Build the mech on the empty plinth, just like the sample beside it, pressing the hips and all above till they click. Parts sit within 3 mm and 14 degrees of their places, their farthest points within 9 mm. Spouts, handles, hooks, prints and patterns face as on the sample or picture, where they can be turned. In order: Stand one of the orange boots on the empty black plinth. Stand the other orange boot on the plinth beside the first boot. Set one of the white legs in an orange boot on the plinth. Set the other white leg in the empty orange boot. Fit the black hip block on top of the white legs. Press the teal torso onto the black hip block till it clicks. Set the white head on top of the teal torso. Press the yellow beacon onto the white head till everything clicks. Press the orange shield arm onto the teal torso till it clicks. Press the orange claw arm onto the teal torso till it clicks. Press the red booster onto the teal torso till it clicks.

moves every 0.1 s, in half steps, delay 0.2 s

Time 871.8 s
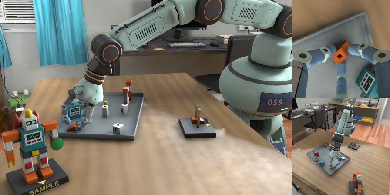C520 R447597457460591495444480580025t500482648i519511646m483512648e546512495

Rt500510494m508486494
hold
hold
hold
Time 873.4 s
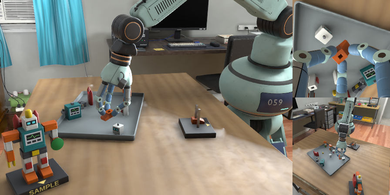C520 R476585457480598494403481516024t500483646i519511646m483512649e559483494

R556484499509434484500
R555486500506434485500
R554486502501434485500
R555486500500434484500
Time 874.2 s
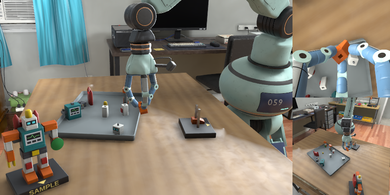C520 R501579457507600494433500426024t500483646i519511646m483512649e565473494

R557486500490436485500
R559486500488436484500
R562488500485438485500
R564488501483438486500
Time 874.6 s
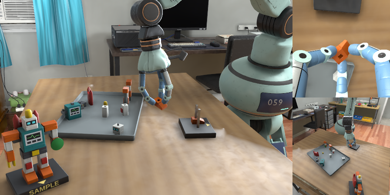C520 R514576457520598494475499403024t500483646i519511646m483512649e569469494

R568490501483440486500
R570494502482444488500
R571504500482450488500
R564514499483458489500
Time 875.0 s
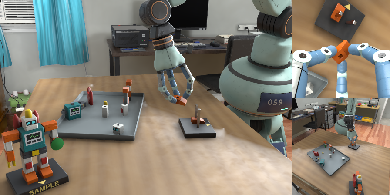C520 R529573457532595494520487403024t500483646i519511646m483512649e573465494

R544524499489472492500
R521528500495488497500
R508518502498496499500
R504506502
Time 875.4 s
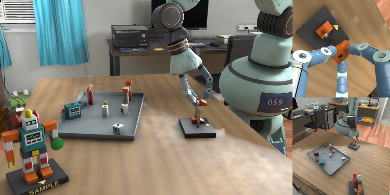C520 R541577457540592494544475414024t500483646i519511646m483512649e575465493

R500500500
hold
hold
R499498502496498498500
R501498503494496499500
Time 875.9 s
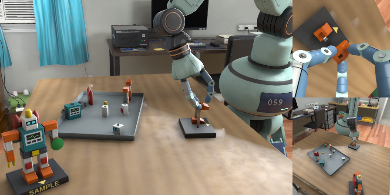C520 R541578457540591494544475414024t500483646i519511646m483512649e574465493

R501504503496496500500
R500508500
R498510499
hold
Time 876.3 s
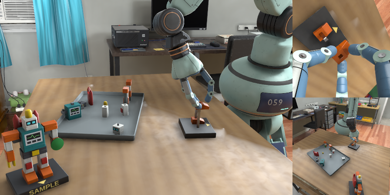C520 R541579457541591492546472416024t500483646i519511646m483512649e574465493

hold
R500510500
R500520500
R500530500
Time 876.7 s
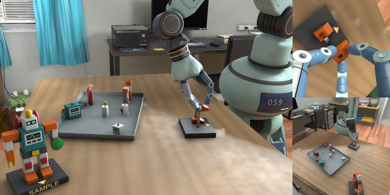C520 R541580457541591492546472416024t500483646i519511646m483512649e573466493

R500534500
R500534500
R500530500
R500522500
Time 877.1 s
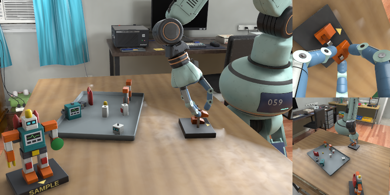C520 R541586457541591492546472416024t500483646i519511646m483512649e571470491

R500514500
R500508500
hold
hold
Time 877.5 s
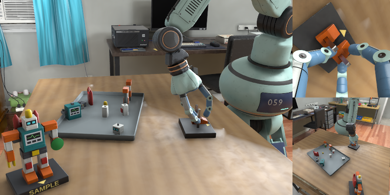C520 R541591457541591492546472416024t500483646i519511646m483512649e570472490

hold
Rt500500501m501498499
R500496500t500501500m501500500
R499482502t500498500i502501500m498501500
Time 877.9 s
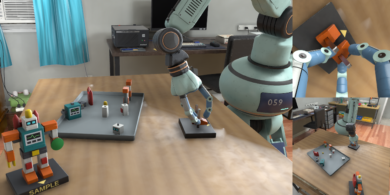C520 R541591457541591492546472416024t500483646i519511646m483512649e570472490

R495464502t500497499i504502500m497502500
R480446507498498504500t500493499i506503500m491503498
R460436515498494508500t500492500i502501500m493502498
R437450523499492511500t500495500m496500498
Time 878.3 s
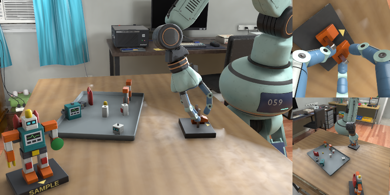C520 R540585457540591492547472416030t500480646i522512646m481514649e572468493

R418468528499490513500
R410488531499490513500
R410500531500488516500m501499500
R410508531499488518500
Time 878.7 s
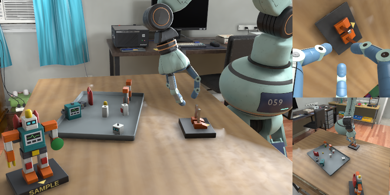C520 R525576463533594493554475420038t500474646i523513646m476515647e568467497

R411512529499488518500m501499500
R416516529501488519500
R413516530501486519500
R413516530501486519500
